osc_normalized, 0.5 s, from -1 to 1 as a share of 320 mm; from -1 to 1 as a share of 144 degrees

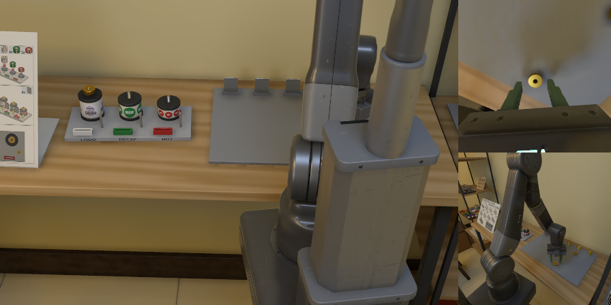R 362 -150 48, 0 0 -100, 46 -89 0, 46. Base. Camera -807 298 975, 77 -12 -62, -14 -99 1

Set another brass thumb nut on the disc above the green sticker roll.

[0.003, -0.004, -0.053, 0.000, 0.000, 0.000, 0.16, 0.000, 0.000, 0.000]
